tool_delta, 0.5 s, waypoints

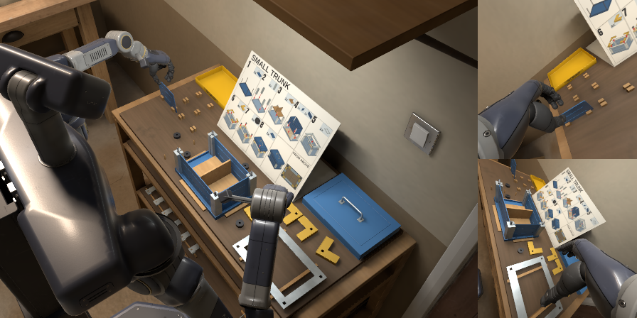R 73 1005 671, 0 100 0, 24 0 97, 96, tips 15 -12 123, 21 106 124, 4 106 125, -13 107 122, -28 104 102. L -270 1082 1301, 4 100 2, -81 4 -58, 18, tips 15 -30 125, 24 -63 125, 6 -64 125, -10 -40 66, -21 -39 60. Base. Camera 1222, 0 76 65, 100 0 0

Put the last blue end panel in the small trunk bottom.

R500500500500500500500t500500500r500500500 L500498537501500500499t500500500i500500500m500500500r500500500l500500500 B500500500
